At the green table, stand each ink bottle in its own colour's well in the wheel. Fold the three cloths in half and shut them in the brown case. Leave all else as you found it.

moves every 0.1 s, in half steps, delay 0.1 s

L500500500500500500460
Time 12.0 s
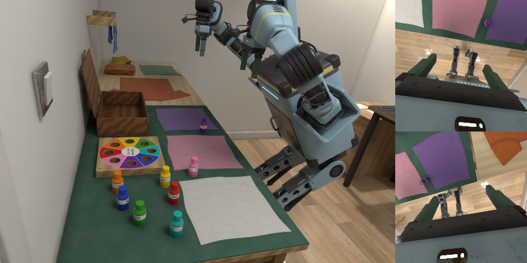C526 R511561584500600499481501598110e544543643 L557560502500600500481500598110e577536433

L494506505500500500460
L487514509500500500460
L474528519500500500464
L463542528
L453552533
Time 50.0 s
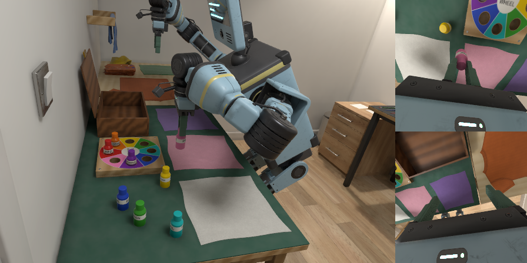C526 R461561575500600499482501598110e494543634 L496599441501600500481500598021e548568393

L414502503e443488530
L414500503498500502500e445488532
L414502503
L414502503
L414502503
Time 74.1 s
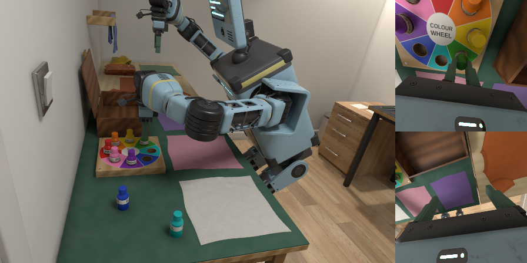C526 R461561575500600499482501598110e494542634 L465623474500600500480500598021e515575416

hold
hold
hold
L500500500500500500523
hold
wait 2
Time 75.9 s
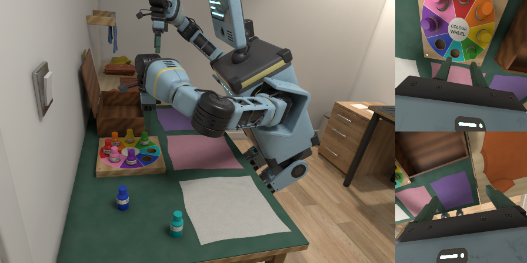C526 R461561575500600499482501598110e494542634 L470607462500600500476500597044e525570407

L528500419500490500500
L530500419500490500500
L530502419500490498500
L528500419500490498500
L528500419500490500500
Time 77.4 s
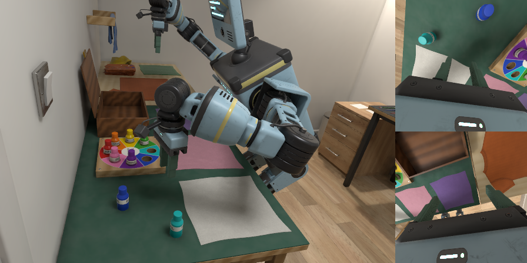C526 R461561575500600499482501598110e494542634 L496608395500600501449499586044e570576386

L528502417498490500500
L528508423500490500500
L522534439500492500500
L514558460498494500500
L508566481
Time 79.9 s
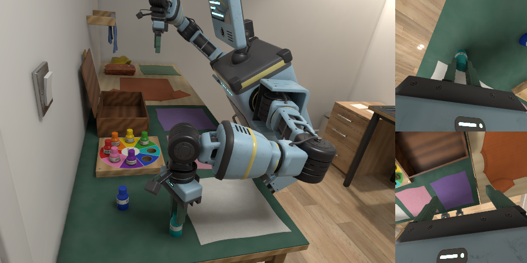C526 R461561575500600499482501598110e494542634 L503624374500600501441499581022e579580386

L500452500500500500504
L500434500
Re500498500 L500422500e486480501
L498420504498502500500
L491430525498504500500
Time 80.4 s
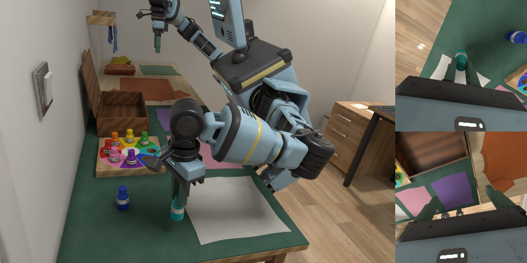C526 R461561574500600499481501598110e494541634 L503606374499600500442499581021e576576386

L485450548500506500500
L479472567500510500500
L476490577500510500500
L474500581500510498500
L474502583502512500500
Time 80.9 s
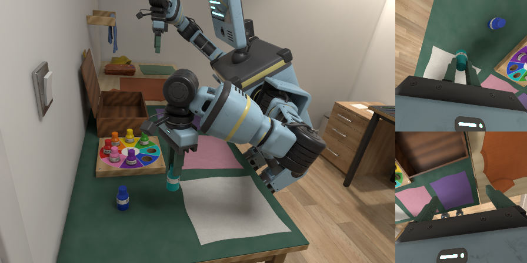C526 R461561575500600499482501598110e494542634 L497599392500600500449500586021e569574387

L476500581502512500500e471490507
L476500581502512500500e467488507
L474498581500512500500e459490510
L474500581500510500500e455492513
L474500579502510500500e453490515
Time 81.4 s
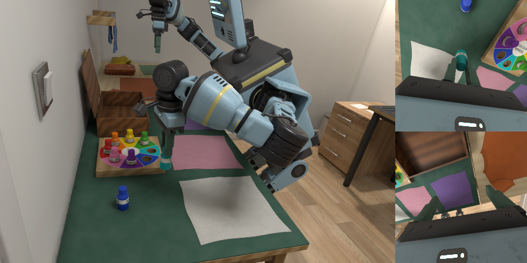C526 R461561575500600499482501598110e494542634 L490600414500600500459500591021e558571389

L476498579502512500500
L476498581500512500500
L476500581500512500500
L474500581500512500500
L474500581500510502500e447488530
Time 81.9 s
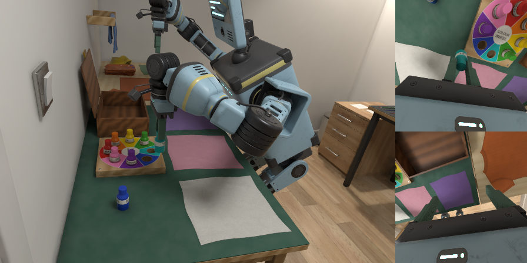C526 R461561575500600499482501598110e494542634 L483599437500600500469500595021e543569395

L474500581500510502500e449486531
L476500579502512500500e444490538
L474502579502512500500e444488542
L476510575500510500500
L484534558500508500500
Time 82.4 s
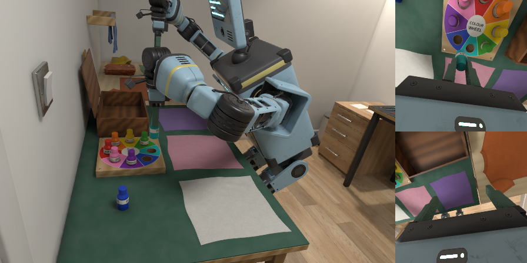C526 R461561575500600499482501598110e494542634 L475600458500600500479500598021e528566405

L490558535
L495566515
L498560504500502500500
L500544500
L500526500
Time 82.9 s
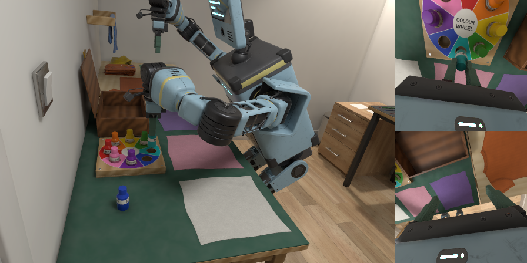C526 R461561574500600499481501598110e494542634 L474616463500600500482500598021e525573407

L502512500
hold
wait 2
L498500500
L498506498
L498510498
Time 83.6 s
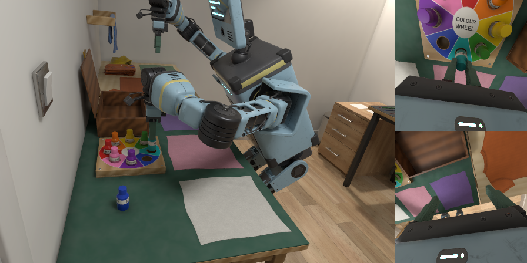C526 R461561575500600499482501598110e494542634 L474617463500600500482500598021e525574406

L500512500
L500512500
L502512500
L500510500
L500510500
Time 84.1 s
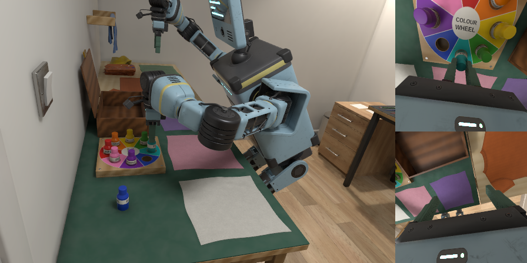C526 R461561575500600499482501598110e494542634 L474621463500600500482500598021e525576406

L500510500
L500508500
L500506500
L500506500
L500506500
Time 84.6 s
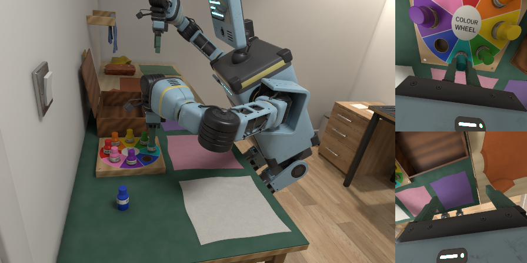C526 R461561575500600499482501598110e494542634 L473623463500600500482500598021e525577406

L500506500
L500504500
L500500500
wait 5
L500500500500500500523
hold
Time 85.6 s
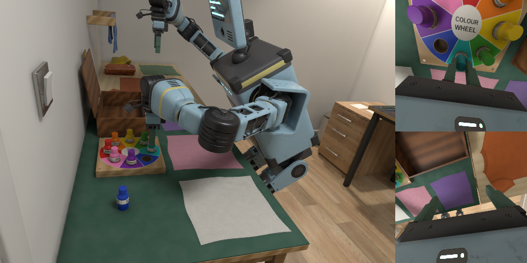C526 R461561575500600499482501598110e494542634 L473624463500600500482500598021e525577406

hold
hold
hold
hold
L500488500
L500470500
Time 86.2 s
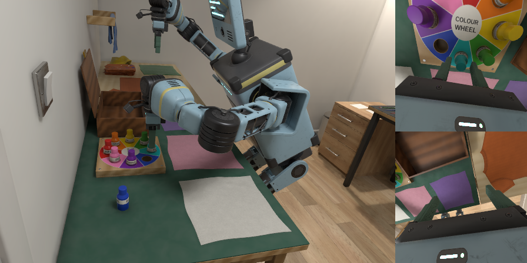C526 R461561575500600499482501598110e494542634 L474624463500600500482500598044e525577406

L500450500
L499436494
L495440470500496500500
L492456445500492500500
L488476425500492500500
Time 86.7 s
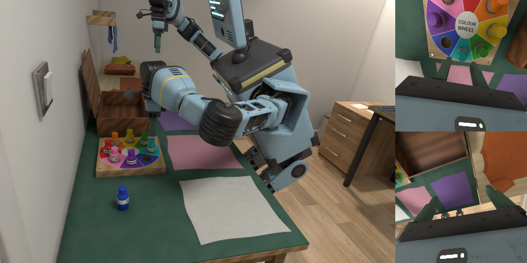C526 R461561575500600499482501598110e494542634 L473609459500600500480500598044e527571405

L487492417500492500500
L487500413500490500500e537500472
L487502413500490500500
L487500413498490500500
L487502413498490500500
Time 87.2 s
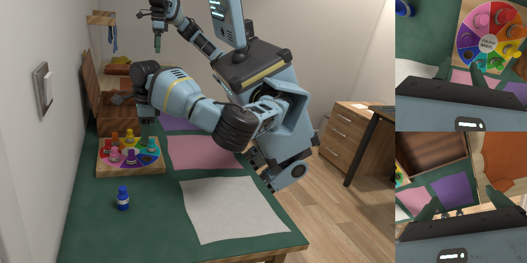C526 R461561575500600499482501598110e494542634 L470608435500600501471499596044e536572398

L487500413500490500500
L487500413500490500500
L487500413498490502500
L487500413498490502500
L487502415498490500500
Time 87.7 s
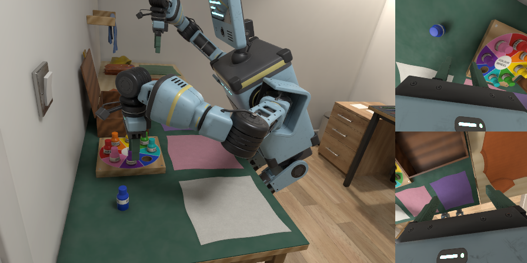C526 R461561575500600499482501598110e494542634 L467608411500600501462499593044e541573396

L488508419500492500500e500492498
L489532437500494500500e500504500
L493556456498496500500
L496568478498498500500
L499562494
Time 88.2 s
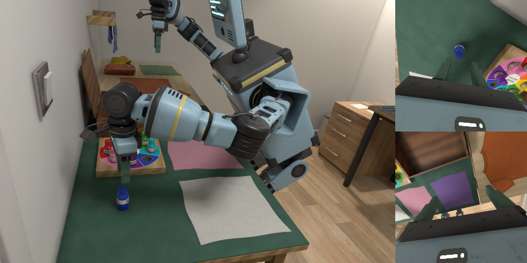C526 R461561575500600499481501598110e494541634 L465616394500600500457500590044e541576395

L500544502
L500528502
L500512500
L500504500
hold
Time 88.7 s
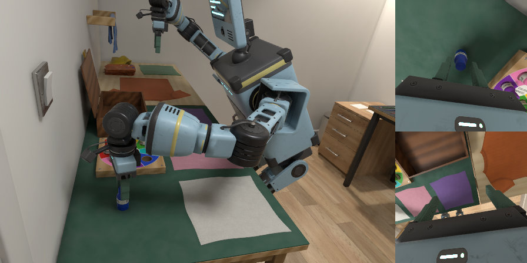C526 R461561575500600499482501598110e494541634 L465625394500600500456500590044e542579395

hold
L500500500500500500494
hold
L500500500500500500494
hold
L500500500500500500494
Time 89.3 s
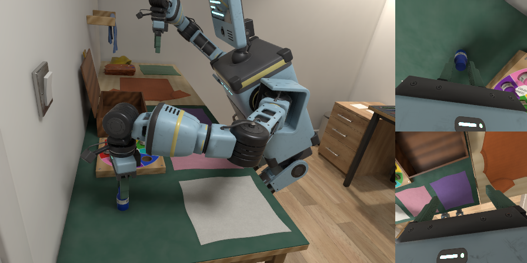C526 R461561575500600499482501598110e494541634 L465625394500600500456500590032e542579395

hold
L500500500500500500494
hold
L500500500500500500494
hold
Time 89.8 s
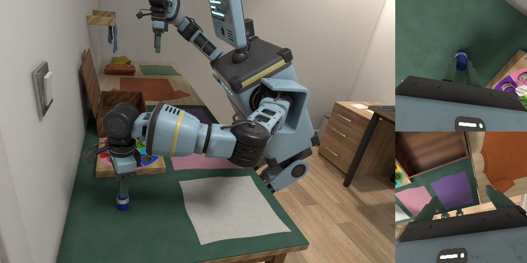C526 R461561575500600499482501598110e494541634 L465625394500600500456500590021e542579395

hold
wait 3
L500488500
L500472500
L500452500
L500434500
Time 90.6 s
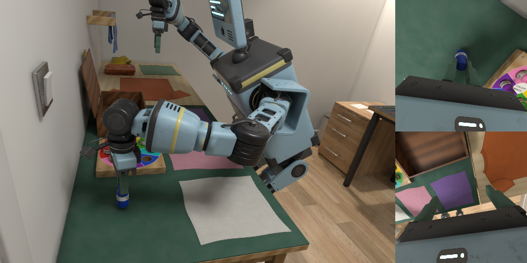C526 R461561575500600499482501598110e494541634 L465619394500600500456500590021e541577395

L500422500
L501420506
L503430526500502500500
L507446548500506500500
L511472565500510500500e500484502
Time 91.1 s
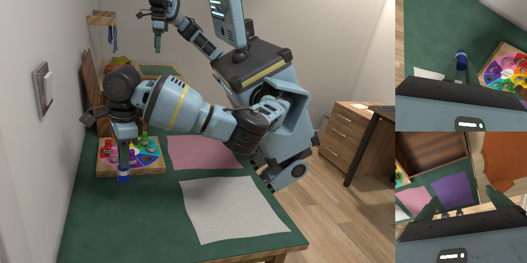C526 R461561575500600499482501598110e494541634 L466600399499600500458500591021e539570397

L512492579500512500500
L513500583500512498500
L513500583502510498500
L513500583502510500500
L513500583500512500500
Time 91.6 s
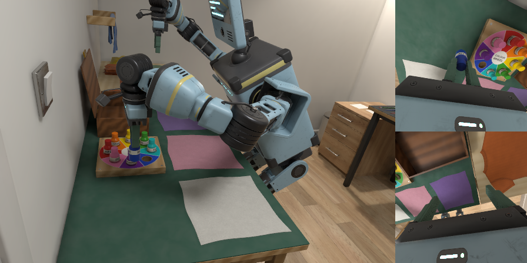C526 R461561575500600499482501598110e494542634 L469599421500600500468500595021e538569398

L513500583500512500500
L512500581502512500500e483484514
L512502581502512500500e484474516
L512510577500510500500e482484516
L508536559500508500500e481506512
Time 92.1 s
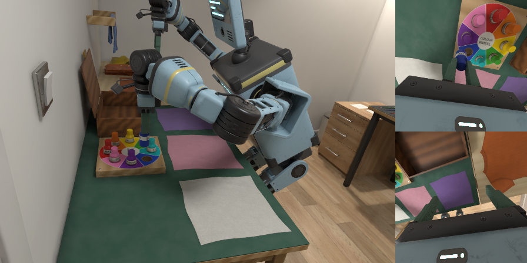C526 R461561575500600499481501598110e494542634 L471600444499600500479500598021e533566402

L506560536e492524501
L502566516502502500500e501526494
L500560504
L500542500
L500526500
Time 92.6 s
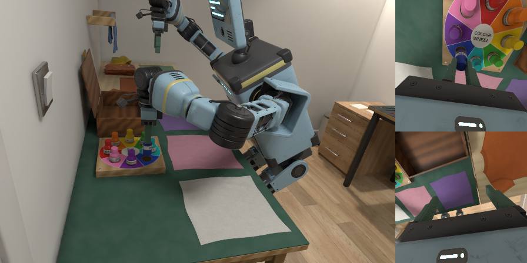C526 R461561575500600499482501598110e494542634 L472616449500600500481500598021e532572401

hold
L500502500
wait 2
L500502498
L500506496
L500510496
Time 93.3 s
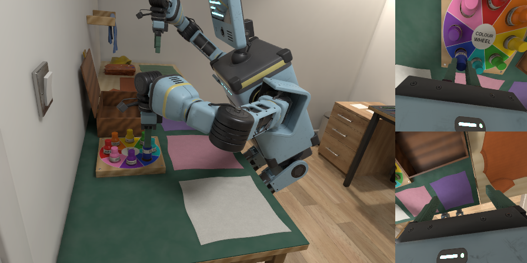C526 R461561575500600499482501598110e494542634 L472618449500600500481500598021e532573401

L500510498
L500512500
L500512500
L500512500
L502510500
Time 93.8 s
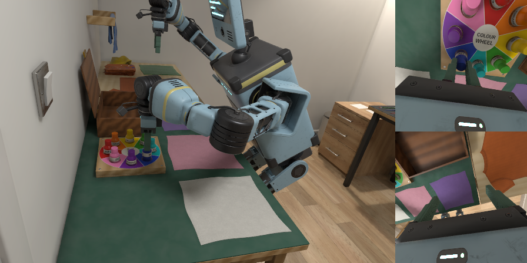C526 R461561575500600499482501598110e494542634 L472621448500600500481500598021e532574401

L502510500
L500508500
L498508500
L500506500
L500504500
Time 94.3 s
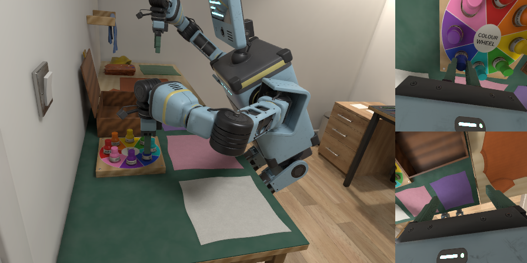C526 R461561575500600499482501598110e494542634 L472623448500600500481500598021e532575400

L500504500
L500506502
L500508502
L500500500
hold
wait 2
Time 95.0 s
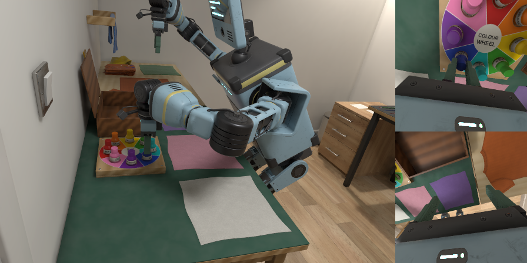C526 R461561575500600499482501598110e494542634 L472624448499600500481500598021e532575400

hold
hold
L500500500500500500523
hold
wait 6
R504508498500500500460 L500486500500500500506
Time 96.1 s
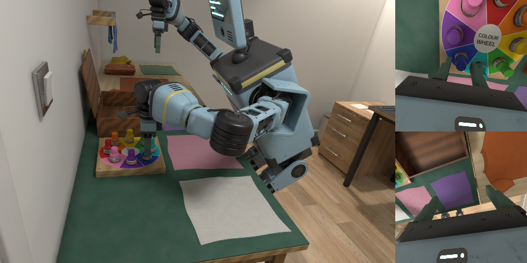C526 R461561575500600499482501598110e494542634 L472624448499600500481500598044e532575400

R510516495500500500460 L500468500
R515528490500500500460 L500444502
R519538486500502500460 L502428504500496500500
R524544481500514500473 L511436513500486500500
R530546477500526500500 L520456522500476500500
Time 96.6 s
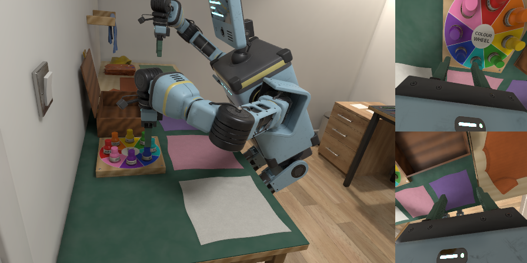C526 R464568572500600500484500599056e493545636 L472611449499600500478499598050e532570401

R530540477500532500500 L527480527500468500500
R526534479500532500500e504496504 L529496531500466498500
R524530479498532500500 L529502531500466498500
R524530479498534500500 L529502531500464500500e498488504
R524530481500534498500 L529504531500464500500e500488502
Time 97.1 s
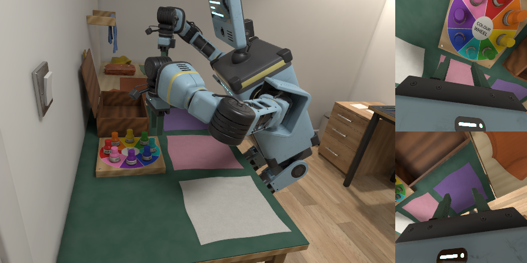C526 R472578566499600499514501599051e494545637 L480607457500600500450500587050e532567402

R526530481500534498500 L529504531502466500500
R526530479500534500500e493506495 L529504531502466500500
R524530479500534500500e487514491 L529502531500464500500
R524530479500534500500e489508491 L529502531500464498500
R524530479500534500500e491502491 L529502531500466498500
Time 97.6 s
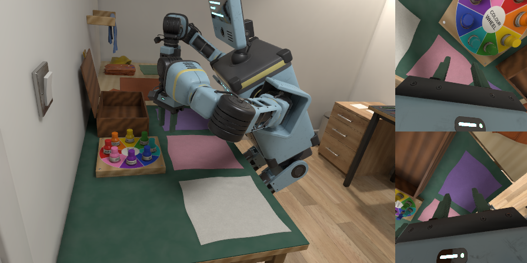C526 R479587561500600500545500589051e492546635 L488608466499600500424500565050e531565403

R524530479500534500500e487510489 L529504531500466500500
R524530479498534500500e485516490 L529504531500466500500
R524530481500534500500e487510487 L529502531502464500500
R524530481500534500500e490502483 L529502531502464500500
R526532479500534500500e492498485 L529504531500466500500
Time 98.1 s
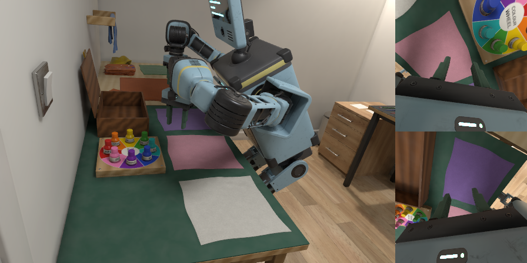C526 R486595555500600500571500570051e488548631 L496608475500600500407500537050e528563406

R524530479500534500500 L529502531500466500500
R524528479500534500500e486506481 L529502531500466498500
R526530479498534500500e482516480 L529502531500464498500
R524532479498534500500 L529504531500464500500
R524530481500532498500 L527502529500466500500
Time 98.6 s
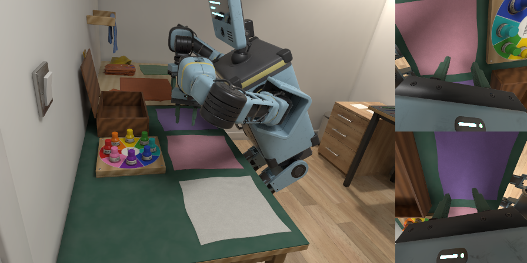C526 R493604549500600500590501544051e485549625 L503609484500600500400500504050e524559410

R522526484500528498500 L525502526500470500500
R516522484500524500500 L522502522500474500500
R511516489500518500500 L516502516500482500500
R507510493500512500500 L509502511502490500500e499490506
R504504498
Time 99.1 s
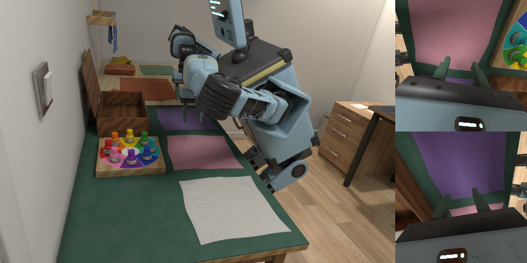C526 R497610546500600500598500522051e483549621 L509610490500600500402500481050e522556414

L500498500500498500500
hold
R500500500 L500500500
hold
B499503500
B497509500
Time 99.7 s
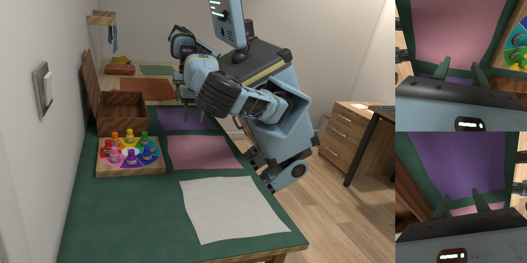C526 R498610545500600500598500521051e483549620 L509610490500600500402500479050e522556413

B495516500
B494522500
B492527500
B491531500
B490533500
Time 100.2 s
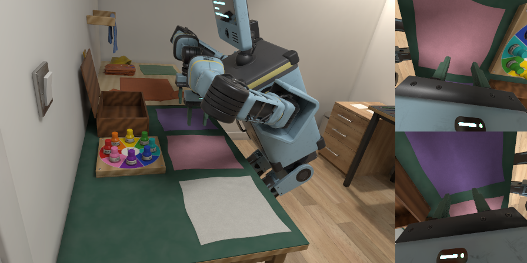C526 R503610535500600500598500521051e489549609 L515610480500600500402500479050e528556402

B490534500
B490534500
B490532500
B491529501
B493526501
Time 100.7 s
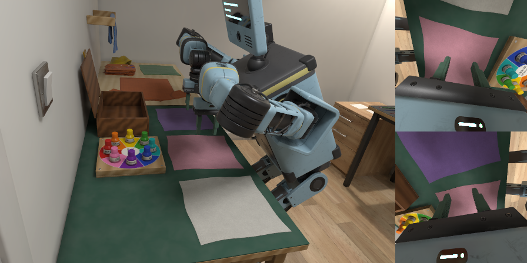C526 R512610518500600500598500521051e498549592 L524610463500600500402500479050e537556385

B494521500
B496515500
B497508500
hold
hold
